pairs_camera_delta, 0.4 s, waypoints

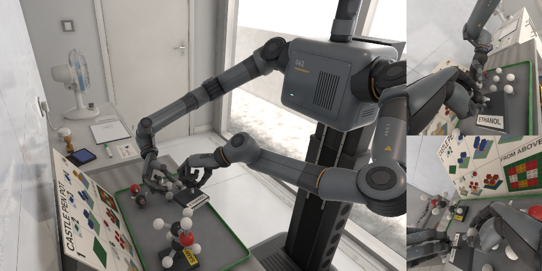R -123 166 908, 83 49 -29, -56 70 -43, 19, tips 17 30 123, 25 65 124, 6 65 124, -14 43 57. L -36 151 872, -32 85 42, 92 39 -9, 32, tips 17 -22 124, 26 -70 125, 6 -70 125, -14 -43 57. Base. Camera 1481, 2 -88 -47

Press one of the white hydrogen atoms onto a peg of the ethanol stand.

R: position x=+10 y=+0 z=-4 rotation rx=-2.9 ry=+0.7 rz=-4.3 grip=-15 thumb thumb_x=+3 thumb_y=+25 thumb_z=-9 index index_x=-1 index_y=-13 index_z=-4 middle middle_x=+0 middle_y=-14 middle_z=-6 ring ring_x=+0 ring_y=-1 ring_z=+0 | L: position x=+1 y=-2 z=-1 rotation rx=-0.3 ry=+0.1 rz=+0.1 grip=-15 thumb thumb_x=+3 thumb_y=-28 thumb_z=-9 index index_x=-1 index_y=+13 index_z=-4 middle middle_x=+0 middle_y=+12 middle_z=-5 ring ring_x=+0 ring_y=+0 ring_z=+0 | base forward=+0 left=+0 turn_left=+0.0
